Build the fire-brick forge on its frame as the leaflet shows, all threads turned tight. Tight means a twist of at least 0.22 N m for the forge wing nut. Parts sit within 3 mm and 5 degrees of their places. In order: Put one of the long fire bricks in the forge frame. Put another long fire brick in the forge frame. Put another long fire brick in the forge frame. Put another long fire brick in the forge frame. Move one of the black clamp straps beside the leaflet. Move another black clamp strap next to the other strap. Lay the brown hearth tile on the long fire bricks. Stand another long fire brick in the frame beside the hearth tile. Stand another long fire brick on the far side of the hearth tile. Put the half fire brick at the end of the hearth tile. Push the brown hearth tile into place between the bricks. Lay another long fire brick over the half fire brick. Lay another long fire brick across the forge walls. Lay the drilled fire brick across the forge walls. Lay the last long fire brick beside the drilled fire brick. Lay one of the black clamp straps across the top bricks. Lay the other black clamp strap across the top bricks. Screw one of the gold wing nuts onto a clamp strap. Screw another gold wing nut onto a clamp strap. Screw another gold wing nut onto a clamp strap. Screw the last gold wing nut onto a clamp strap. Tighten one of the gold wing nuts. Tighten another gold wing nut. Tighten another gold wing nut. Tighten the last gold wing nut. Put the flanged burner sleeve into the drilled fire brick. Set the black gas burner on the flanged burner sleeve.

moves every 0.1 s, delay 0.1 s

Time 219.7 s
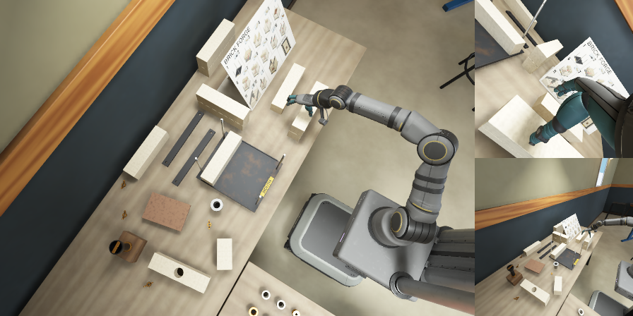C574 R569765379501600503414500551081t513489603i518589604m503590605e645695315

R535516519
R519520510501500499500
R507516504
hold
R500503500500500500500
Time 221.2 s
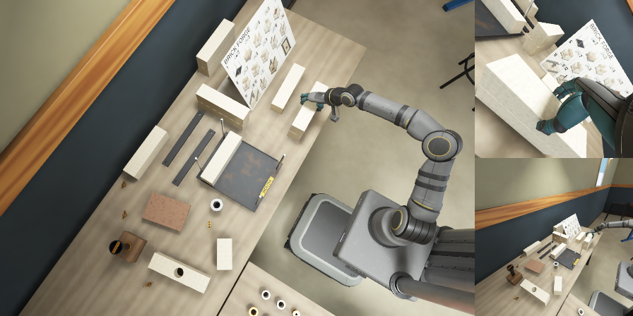C574 R580775385502600504413500550054t513507604i518573605m503573605e652700318

Rt501526496i500490500m500495499
Rt502532493i499481499m501490499
hold
Rt502530492i499480498m500487498
Ri500480498
hold
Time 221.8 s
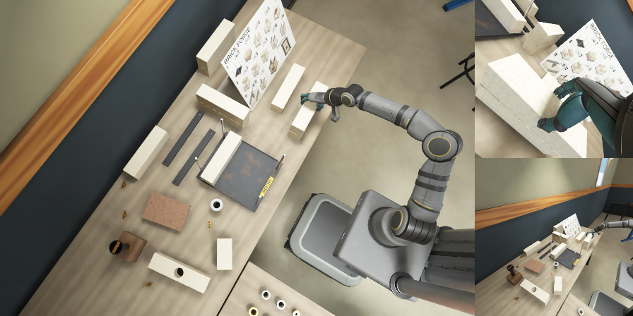C574 R580775385503600504414500550051t513511604i517574606m503575605e653700318

hold
hold
Rt502528494i499482499m501489499
Rt502527494i499483499
R500498500t502526495i500484499m500490499
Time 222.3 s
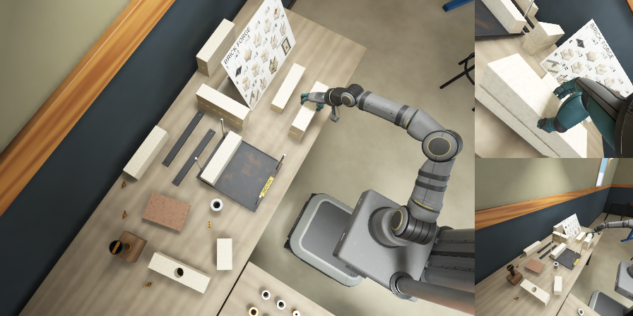C574 R580775385503600504414500550051t513510604i518574605m503574605e652700318

R500490500t501525495
R496481498i500485499m500490499
R485473489t501524495
R472472477e487481488
R458478464t502525495i499484499e478479486
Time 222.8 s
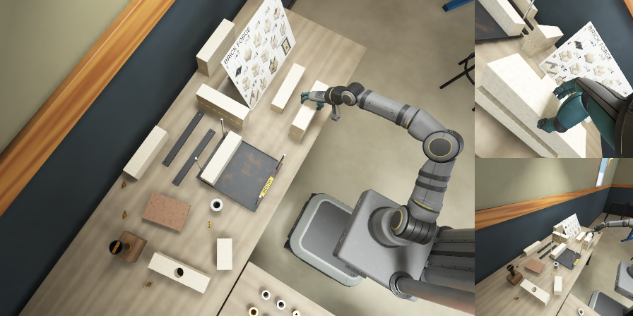C574 R579771385503600504414500550051t513510604i518574606m503574605e652699317

R449484457t502526495e471479485
R445490453500501500500e466480484
R444494452e462482483
R444496452
R444497452
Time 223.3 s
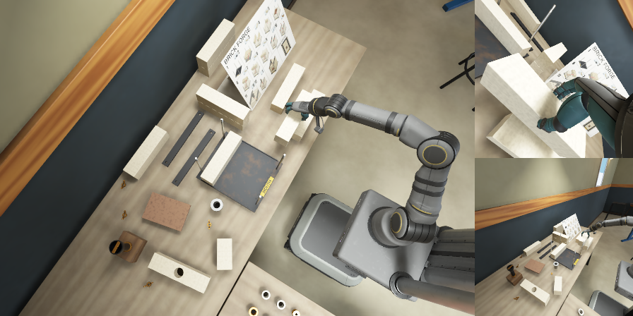C574 R560766369503600504414500551051t513510604i517574606m503574605e641691311

R444497452t502527494i500483499m501489498
R444498452
R444498452
R444500452
R444501452
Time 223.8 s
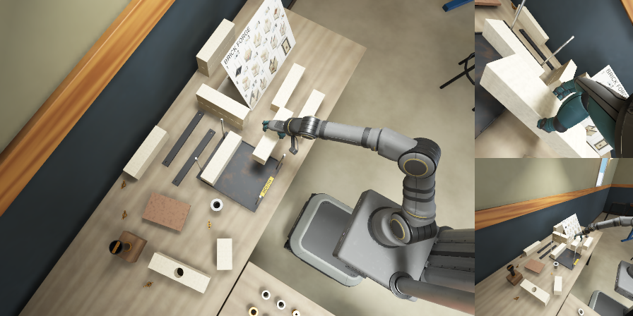C574 R538765350503600504414501551051t513510605i518574606m504574605e624687304

R444503452500501501500e460512485
R445506452
R448512455
R456524462
R467536471
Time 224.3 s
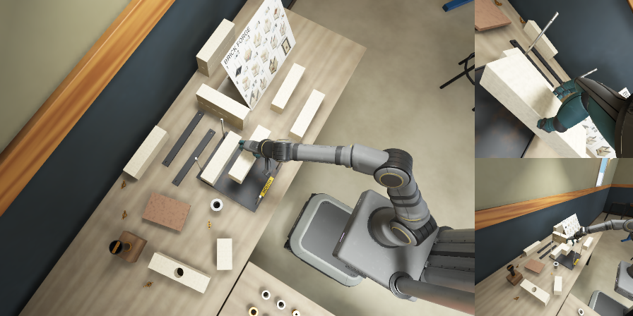C574 R517767333503600504414500552051t513510605i518574606m504574605e608692298

R481541483
R491538492
R498526498
R500513500500500500500
hold
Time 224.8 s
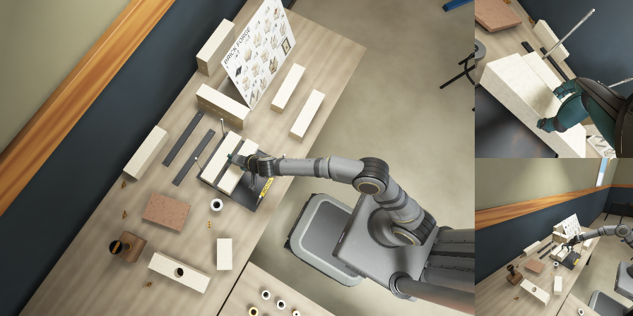C574 R506781324503600504415500552051t513510605i518574606m504574605e598700296

hold
hold
R502502500
R502506500501500500500
R502508500
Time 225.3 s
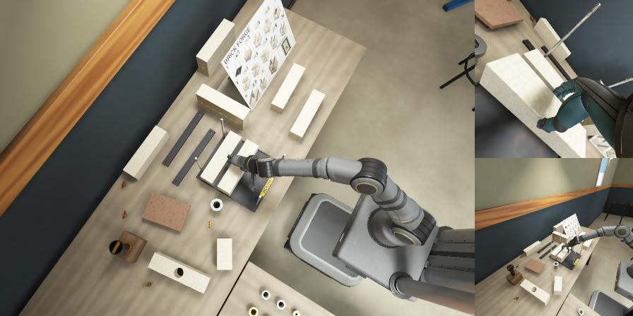C574 R506784324503600504414500552051t513510605i518574606m504574605e597701296

R501507500
R501504500
hold
hold
hold
